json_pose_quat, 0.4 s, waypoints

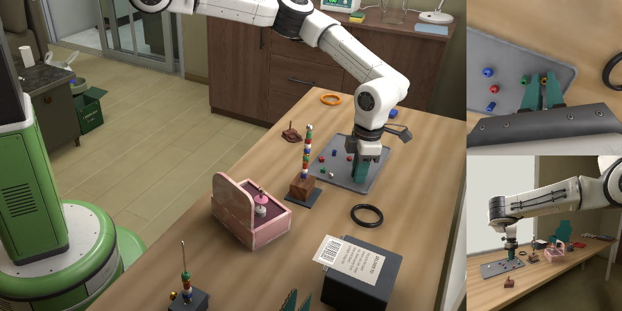R 714 -432 780, 0 0 -100, -44 -90 0, 13. Base. Camera 60 -1052 1413, 36 75 -56, 90 -43 0
{"arm": {"position": [0.714, -0.432, 0.780], "rotation": [0.001, -0.974, 0.225, -0.002], "gripper": 0.013}, "base": [0.000, 0.000, 0.000]}

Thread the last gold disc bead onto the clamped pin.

{"arm": {"position": [0.693, -0.442, 0.836], "rotation": [0.000, -0.974, 0.225, -0.002], "gripper": 0.010}}
